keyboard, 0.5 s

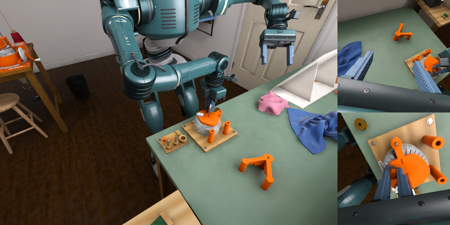R 160 466 564, -1 100 1, 41 1 -91, 13. L 400 284 607, -12 64 -76, -99 -1 15, 79. Base. Camera 570, -2 65 76, 100 3 0

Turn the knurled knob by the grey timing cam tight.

R> d1 e62 x5
